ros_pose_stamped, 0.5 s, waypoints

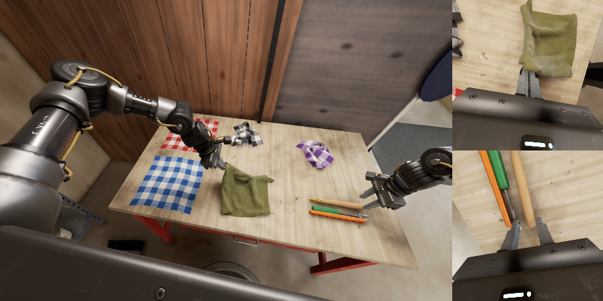R 495 -472 892, 0 14 -99, 100 1 0, 34. L 518 101 946, 7 -43 -90, -100 -2 -7, 2. Base. Camera 125 14 1537, 63 12 -77, 18 -98 0
right_pose: {position: {x: 0.4949, y: -0.4723, z: 0.8921}, orientation: {x: -0.703, y: -0.708, z: -0.050, w: 0.049}}
right_gripper: {position: 0.0342}
left_pose: {position: {x: 0.5185, y: 0.1010, z: 0.9458}, orientation: {x: 0.691, y: -0.687, z: 0.182, w: 0.131}}
left_gripper: {position: 0.0019}
base: {forward: 0.0000, left: 0.0000, turn_left: 0.000}

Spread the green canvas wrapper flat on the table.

right_pose: {position: {x: 0.4891, y: -0.4487, z: 0.9114}, orientation: {x: -0.701, y: -0.706, z: -0.068, w: 0.068}}
right_gripper: {position: 0.0393}
left_pose: {position: {x: 0.5150, y: 0.0824, z: 1.0123}, orientation: {x: 0.687, y: -0.685, z: 0.208, w: 0.127}}
left_gripper: {position: 0.0000}
base: {forward: -0.0001, left: 0.0000, turn_left: 0.000}
